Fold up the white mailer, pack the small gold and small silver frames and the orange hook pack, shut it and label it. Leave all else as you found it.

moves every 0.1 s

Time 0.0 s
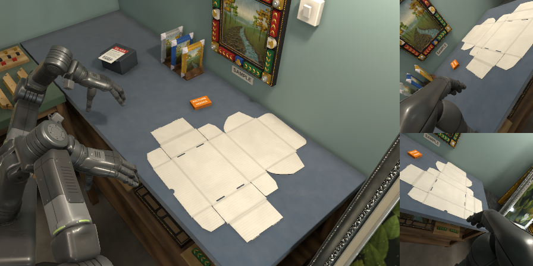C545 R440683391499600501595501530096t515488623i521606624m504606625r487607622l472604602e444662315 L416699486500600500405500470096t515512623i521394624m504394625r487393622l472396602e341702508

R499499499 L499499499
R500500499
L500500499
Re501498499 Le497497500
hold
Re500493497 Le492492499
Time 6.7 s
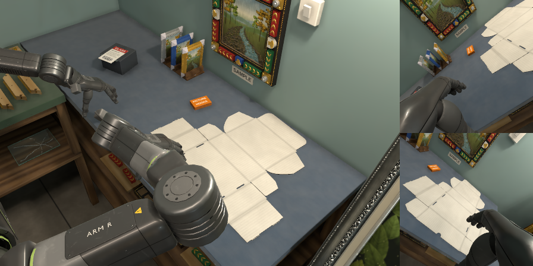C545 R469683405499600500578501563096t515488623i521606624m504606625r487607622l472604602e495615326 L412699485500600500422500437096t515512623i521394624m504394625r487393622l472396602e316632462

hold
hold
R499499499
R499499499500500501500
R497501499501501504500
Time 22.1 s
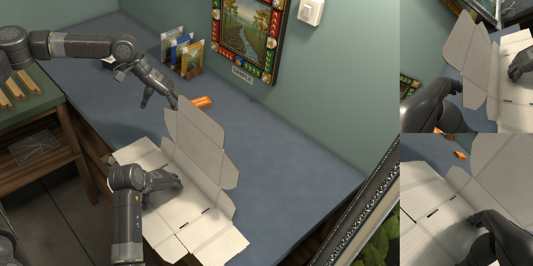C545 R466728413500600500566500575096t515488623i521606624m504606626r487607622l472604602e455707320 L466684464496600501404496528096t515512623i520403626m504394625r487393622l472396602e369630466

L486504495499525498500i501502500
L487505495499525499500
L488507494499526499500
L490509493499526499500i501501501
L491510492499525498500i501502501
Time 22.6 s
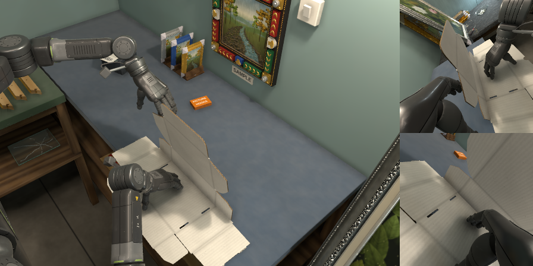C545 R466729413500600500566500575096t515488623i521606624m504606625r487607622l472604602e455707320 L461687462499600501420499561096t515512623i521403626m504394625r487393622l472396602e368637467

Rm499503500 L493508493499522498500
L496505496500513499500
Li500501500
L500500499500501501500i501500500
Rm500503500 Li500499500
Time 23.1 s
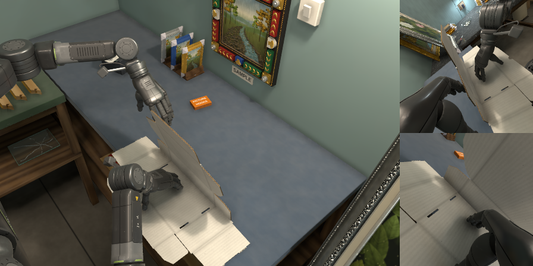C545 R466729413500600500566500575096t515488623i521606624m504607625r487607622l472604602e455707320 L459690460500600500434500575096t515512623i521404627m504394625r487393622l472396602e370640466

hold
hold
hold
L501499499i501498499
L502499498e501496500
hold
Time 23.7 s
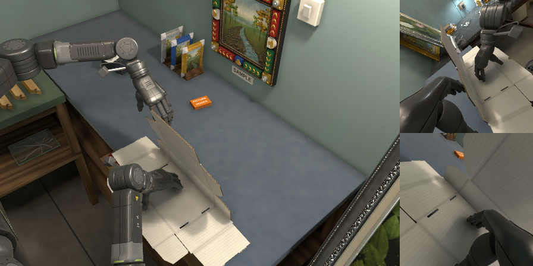C545 R466729413500600500566500575096t515488623i521606624m504607625r487607622l472604602e455707320 L459690460500600500434500575096t515512623i521403626m504394625r487393622l472396602e370639466

Li501497499
Li501498500
hold
Li501500500
L500509495500499500500
L500521490500498500500
L501532488500497500500
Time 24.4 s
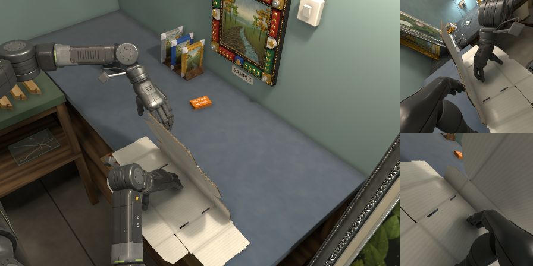C545 R466729413500600500566500575096t515488623i521606624m504607625r487607622l472604602e455707320 L459694458500600500433500574096t515512623i521402626m504394625r487393622l472396602e370640466

L504533489i501501500
L506532492
Rm500502501 L506531493i500502501e508512497
L504528496
L501525496i500501501
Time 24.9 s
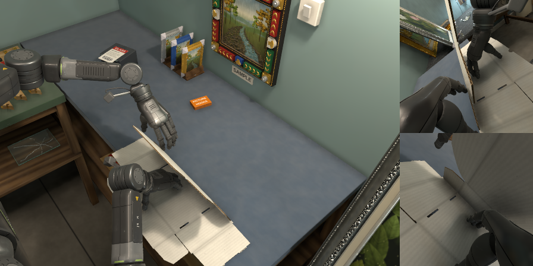C545 R466729413500600500566500575096t515488623i521606624m504607625r487607622l472604602e455707320 L461709455500600499432501573096t515512623i520406627m504394625r487393622l472396602e372647465

L498520496
L496518495
L495515495i501497499
L495516496i500496499
Rm500501500 L497511496501500501500i502497499
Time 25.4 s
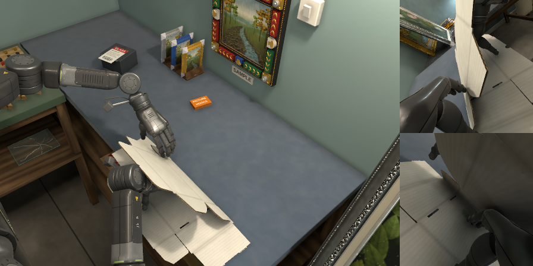C545 R466729412500600500566500575096t515488623i521606624m504607625r487607622l472604602e455707320 L459716453502600499431502573096t515512623i518402626m504394625r487393622l472396602e370651465

L497507497i503500500
L504498502i504500500
L512488508
Rm501500500 L520481515i505501501
Rm500500501 L524479520i503501501e528489492
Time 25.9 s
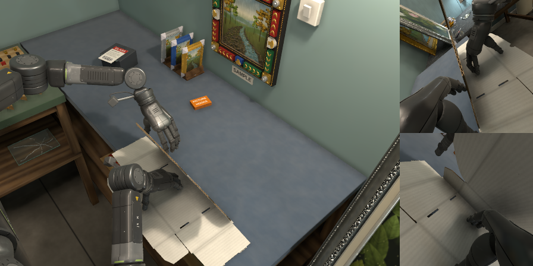C545 R466729413500600500566500575096t515488623i521606624m504607625r487607622l472604602e455707320 L464712457500600500431501573096t515512623i521400626m504394625r487393622l472396602e374650464

L524484523i503502501
Rm500500501 L522489526
L515494520i500501500
L507497510i498494498
L502499502i498492498
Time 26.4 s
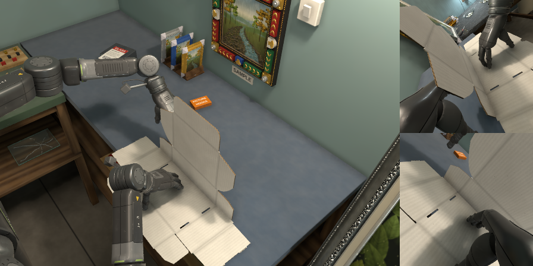C545 R466729413500600500566500575096t515488623i521606624m504606625r487607622l472604602e455707320 L471708466500600500432500573096t515512623i522399626m504394625r487393622l472396602e387649459

hold
Li499497499
R498501496t500504501i500496501m500495500r500496500l500497502 L497497508500497500500
R495489490t500509501i500490501m500489500r500490500l500493504 L490492529500490500500
R490481482t500512501i500488501m500487501r500488500l500491504e512496494 L478489546500485500500
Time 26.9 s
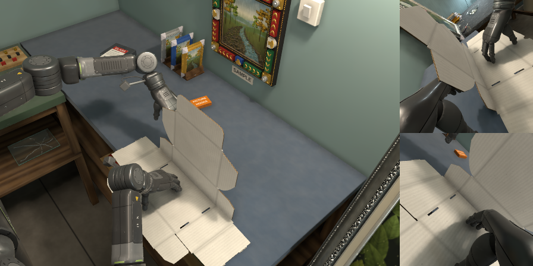C545 R465727411499600498566502575089t515495624i521598626m504599625r488600622l472600605e455707320 L469707473500600500426500568096t515512623i521394624m504394625r487393622l472396602e386648460

R484481473t500513500i500488500m500488500r500488500l501491504e514497485 L460490546500488500500
R481489464501499500500t500512500i500488500m500488500r500488500l501492503e505504473 L447496528
R480495459504496498500t500512500i500489500m500488500r500488500l500491502e493511461 L442502499501502500500e438497518
R482495461509493495500t500513500i500488500m500488500r500488500l500487501e493509450 L448507472501506500500e438498513
R487496466516488491500t500503500i500499500m499500500r500495500l500493500 L459511453500508500500e447501507
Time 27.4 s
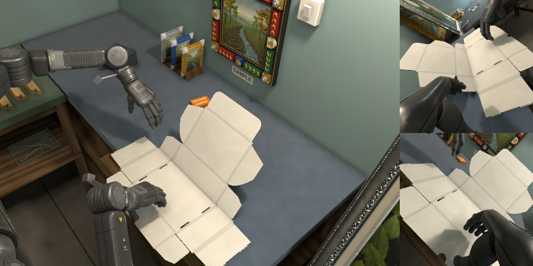C545 R456722395503600506562493578052t515514624i521580626m504581625r488581622l473582609e456709305 L446707477500600501424500565096t515512623i521394624m504394625r487393622l472396602e362646467

R491496471521485489500t501514498i500493499m500497499r500495500l500495500 L479514444499508500500e468503502
R494497474523483488500t500501500i500496500m500496500r500497500l500497500 L505517442499506500500e496507499
R494496476524482488500t500502500m500495500r500497500 L527517442499504499500e519509497
R495498478524482487500m500496501r500498500 L537518444499503499500e533510495
R496505481521484489500t500511498i500495499m500498499 L539518445499503499500e538510493
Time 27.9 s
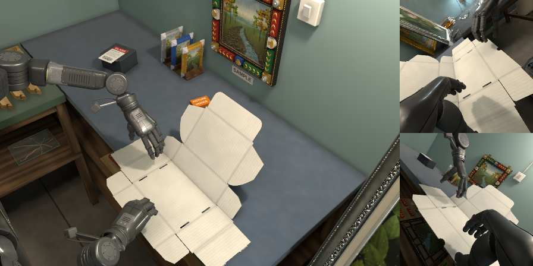C545 R454720386515590541536456582044t515517624i521576625m504578625r488577622l473579609e457702270 L450715453501600500429501571096t515512623i521394624m504394625r487393622l472396602e360650467

R498520488515489492500t499500500i501500500m500499500 L538517447499502499500e540511491
R504530498508494496500i500501500m500499500 L534520452499502499500e537513489
R513529509t500495501 L525525465
R519515515500500500500 L514528480
R517497515497502501500 L505526492
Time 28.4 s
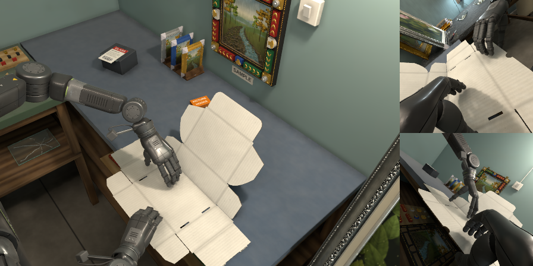C545 R459730387516582554524443579043t515518624i521575625m504576625r488576622l473579609e453701262 L464727433502600498431502573096t515512623i521394624m504394625r487393622l472396602e376656462

R512480511494505502500 L501519498
R510471509490509503500 L499510500
R511468510488511504500
R514470513487511505500t499505500 Lm500499501
R517474516487510506500t499506500 Lt500498501m500498501
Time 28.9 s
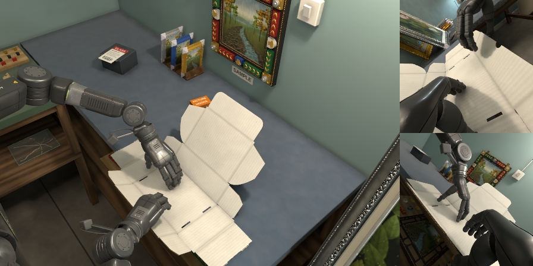C545 R463720390518590540537456582047t515513625i521575625m504576625r488576622l473578609e463701275 L465729432503600498431504572096t515514622i521394624m504395625r487393622l472396602e376658461

R521478518487510507500t499507499e521499549 Lt500497501
R524483520488511507500t500508499e519497550
R527488521488511507500t500509499 Lt500497501m500497501
R527494521490510506500t500510499
R528499522492507505500t500511499 Lt500497501
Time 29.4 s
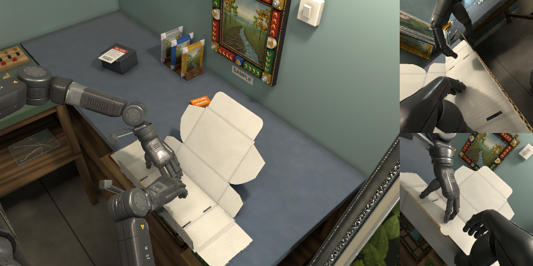C545 R475714399512598518556479580046t515514624i521575625m504576625r488576622l473578609e470700296 L465728432504600498431504572096t515513623i521394624m504394625r487393622l472396602e376658461

R527505521495505503500
R526511520t501511499 Lt499497501m500497500
R521512516
R513509509
R502500501t500509499 Lt499497501
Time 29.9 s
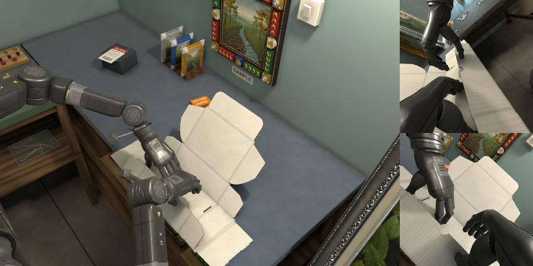C545 R483718405510599514559483579043t516518624i521575625m504576625r488576622l473578609e472699304 L465728432503600498431504572096t515513623i521394624m504394625r487393622l472396602e376658461

R489491490501499499500
R478487481502498498500
R469489475506494496500 Lt499497501
R465496473509491494500t500503499e491505458
R464503471512489493500t501500500e487503447
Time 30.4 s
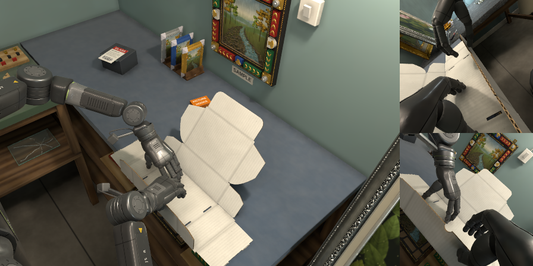C545 R471714396515596523551472582035t515525623i521575625m504576625r488576622l473578609e470701295 L465729432503600498431504572096t515513623i521394624m504394625r487393622l472396602e376658461

R469506475512489494500t500498500 Lt499496501m501497500
R481505485508493496500t500494501
R493502495t500494501
R500500500500499500500t500495501
R501500501 Lm501497501
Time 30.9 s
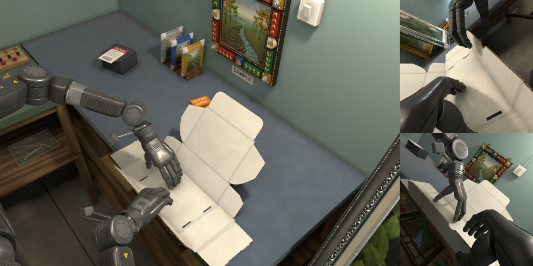C545 R465715391517593533542462582041t515519624i521575625m504576625r488576622l473578609e466701281 L465729432503600498431503572096t515513623i521394624m504393625r487393622l472396602e376658461

hold
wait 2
Lm500497500
R502501502
hold
L498509500
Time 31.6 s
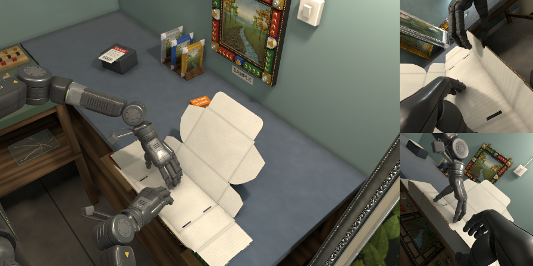C545 R465715392517593533542463583042t515518625i521575625m504576625r488576622l473578609e466701282 L465728432503600498431504572096t515512623i521394624m504393626r487393622l472396602e376658461

hold
Lt498496501
hold
Lm500498500
hold
hold
Lt498495501
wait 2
Lt499494501
hold
Lt499493501
Lt498495501
hold
R502499500
R514488495499503503500 Lm500500501
R531474489499506507500
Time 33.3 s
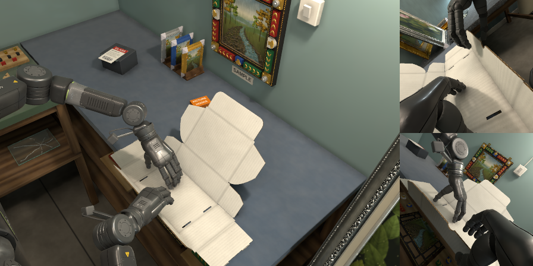C545 R466715391516593533543463583042t515518625i521575625m504576625r488576622l473578609e467700281 L465728433503600499431503572096t515512623i521394624m504392625r487393622l472396602e376658461

R550472483498510512500
R562482481497513515500 Lm500501500
R569491480496515517500
R570493480497515518500
R570499485498514518500 Lm500501501
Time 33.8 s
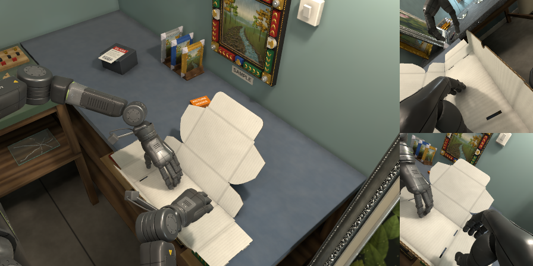C545 R490706383502596527564478574043t515518625i521575625m504576625r488576622l473578609e478688276 L465729432503600499431503572096t515512623i521394624m504393624r487393622l472396602e376658461

R568507493499511518500
R561521507502507517500
R554534521505503515500
R547544530508501514500 Lm500501502
R542545533508500513500
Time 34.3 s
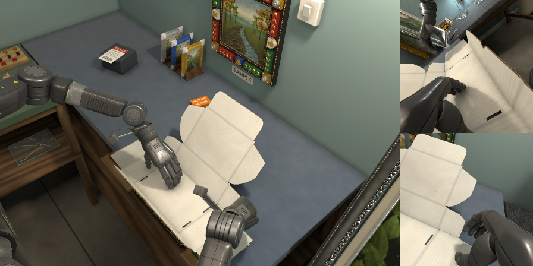C545 R520716386476592532576497565043t515518625i521576625m504576625r488576622l473578609e482687284 L465729432503600499431503572096t515512623i521394624m504393625r487393622l472396602e376658461

R523534534506500509500
R500519534504499505500
R482501522500500499500
R476490504495500496500
R474484492490500491500e503495487
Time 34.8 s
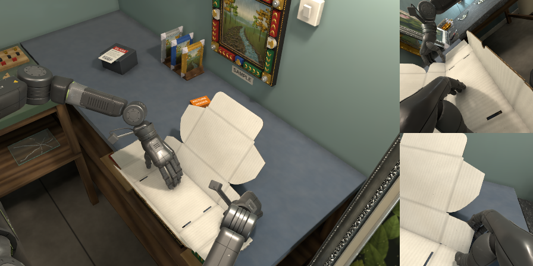C545 R521724397470588536576500565043t515518625i521576625m504576625r488576622l473578609e481690295 L465728433503600498431504572096t516512623i521394624m504393626r487393622l472396602e376658461

R472484490486500488500
R470487495484500485500
R468490500483500484500
R467494508485500484500 Lt497495500
R468497513488500484500i501498500
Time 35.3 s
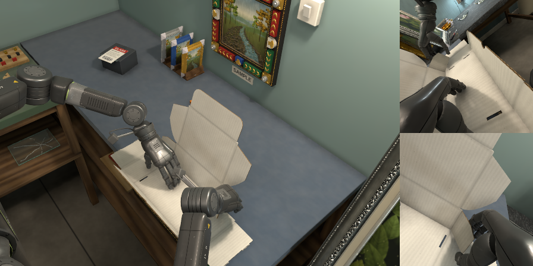C545 R509718394492599513577498564043t515518625i521577625m504576625r488576622l473578609e483688296 L465728432503600498431504572096t515512622i521394624m504393626r487393622l472396602e376658461

R471501519492500487500 Lm500501500
R475504523497500490500i501498500 Lt496494501
R482508526500499493500 Lt497494501
R488512527502499494500
R495515527502499496500
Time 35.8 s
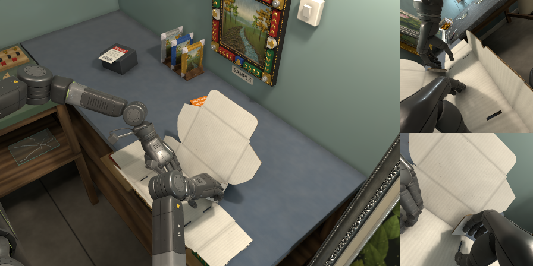C545 R499720403508599507576490564042t515518625i521575625m504576625r488576622l473578609e479692307 L465729432503600498431503572096t515513622i521394624m504393625r487393622l472396602e376658461

R499517526502500498500 Lm500502501
R502513518i500501500
R502505509
R499483499i500502500e507494501
R495460494e512489500 Lm500503502
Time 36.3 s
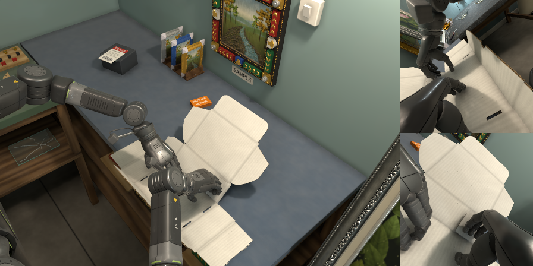C545 R499725412511599509576486564042t515518625i521574625m504576625r488576622l473578609e477693313 L465729433503600499431503572096t515512622i521394624m504393625r487393622l472396602e376658461

R490452480501500499500i500502501e513489489
R486461465
R484478449501500499500
R484488442501500499500i500499500 Lm499503501
R483494438502500498500i500499499
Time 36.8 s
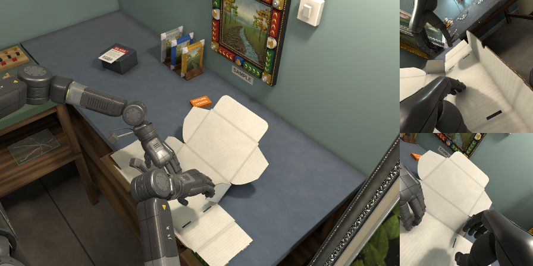C545 R492708395513599511575483564043t515518625i521576626m504576625r488576622l473578609e480691300 L465728433503600498431503572096t515512622i521394624m504393625r487393622l472396602e376658461

R483497438502500498500
R484506443501500498500e493492438 Lm500503501
R487519453501500499500e490491443
R493533471 Lm500504501
R499542488
